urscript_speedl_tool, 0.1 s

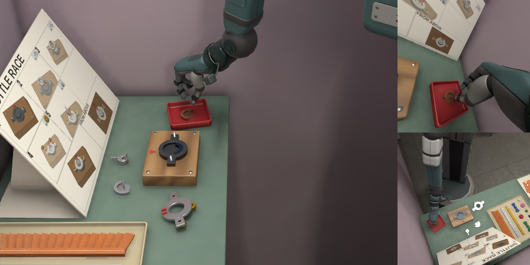R -60 800 1209, -11 99 9, -77 -14 62, 5, tips 15 33 125, 15 61 125, 6 44 74. Base. Camera 861, -3 60 80, 100 4 0

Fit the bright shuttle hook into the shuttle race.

speedl(in_tool([0.068, 0.003, -0.080, -0.19, 0.04, -0.11]), a=5)
rq_move(246)
set_thumb([0.000, 0.000, 0.000])
set_index([0.000, 0.000, 0.000])
set_middle([0.000, 0.000, 0.000])
set_base([0.000, 0.000, 0.00])
